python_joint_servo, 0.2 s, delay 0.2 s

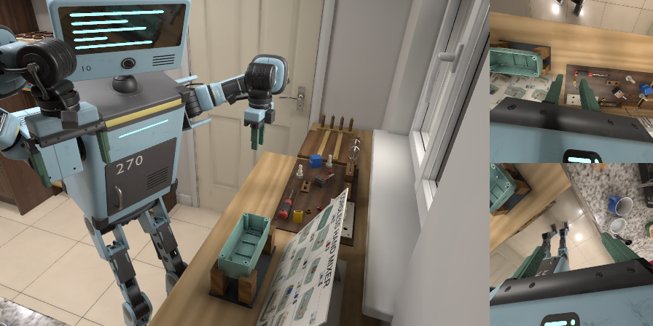R joints 11 138 34 111 143 -91 39, 328 -281 417, 0 0 -100, 0 -100 0, 110. L joints 131 51 -89 115 -66 102 -98, 385 228 306, 0 -1 -100, -26 97 -1, 32. Torso joints 481. Base. Camera 945 -491 760, -56 66 -50, 76 65 2
right.servo_j([0.198, 2.408, 0.602, 1.944, 2.501, -1.587, 0.688])
right.gripper.move(0.110)
left.servo_j([2.289, 0.894, -1.545, 2.011, -1.153, 1.773, -1.715])
left.gripper.move(0.032)
torso.move(0.481)
base.move(0.000, 0.000, 0.000)

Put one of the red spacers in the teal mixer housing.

right.servo_j([0.196, 2.409, 0.601, 1.945, 2.501, -1.585, 0.688])
left.servo_j([2.184, 1.153, -1.592, 2.019, -1.316, 1.766, -1.862])
